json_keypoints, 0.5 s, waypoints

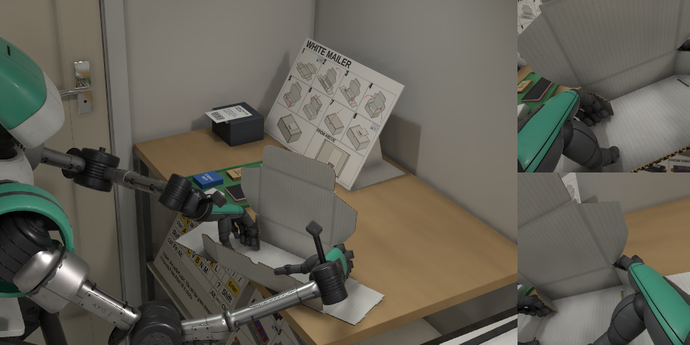R 648 -183 872, -24 82 -51, 97 25 -5, 96, tips 20 -37 106, 20 128 108, 4 130 108, -13 131 104, -30 124 84. L 562 -45 841, 26 -29 -92, -87 -49 -9, 48, tips 15 -16 125, 21 -79 125, 4 -79 125, -12 -79 121, -27 -81 109. Base. Camera -12 -1390 1834, 36 80 -48, 92 -40 2
{"right": {"points": [676.3, -282.2, 933.6, 591.5, -197.8, 874.8, 703.7, -168.9, 869.0], "thumb": [20.0, -36.9, 106.0], "index": [20.3, 128.0, 108.3], "middle": [3.8, 130.3, 108.0], "ring": [-12.6, 130.6, 103.9], "little": [-30.4, 124.3, 84.2]}, "left": {"points": [531.3, -10.6, 951.7, 532.6, -61.6, 837.9, 591.5, -28.5, 844.0], "thumb": [15.1, -15.8, 124.6], "index": [20.9, -78.5, 125.2], "middle": [4.0, -78.8, 125.1], "ring": [-12.3, -78.7, 121.3], "little": [-27.4, -80.7, 109.2]}, "base": [0.0, 0.0, 0.000]}

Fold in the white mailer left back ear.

{"right": {"points": [679.7, -279.7, 922.7, 597.3, -194.6, 861.8, 709.1, -165.5, 860.8], "thumb": [1.6, -27.3, 111.4], "index": [24.3, 128.8, 107.4], "middle": [3.9, 130.5, 108.4], "ring": [-12.8, 131.1, 104.3], "little": [-31.4, 127.3, 80.2]}, "left": {"points": [534.3, -9.7, 940.3, 533.9, -61.1, 826.4, 594.3, -26.7, 832.0], "thumb": [14.1, -13.8, 124.6], "index": [21.1, -79.2, 125.2], "middle": [4.1, -78.8, 125.0], "ring": [-15.3, -80.7, 123.3], "little": [-27.3, -80.8, 109.1]}, "base": [0.1, 0.0, 0.000]}
